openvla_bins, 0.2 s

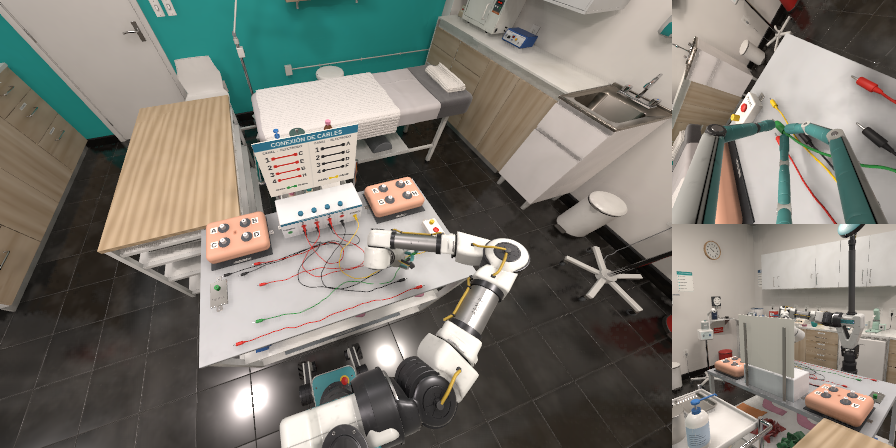R 335 135 989, 68 6 73, -57 67 48, 14, tips 0 -22 199, 7 4 200, -8 6 200. Base. Camera 973, 0 -55 -84

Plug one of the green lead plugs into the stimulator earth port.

96 114 123 128 114 107 0 128 128 128 128 128 128 128 128 128 128 128 128
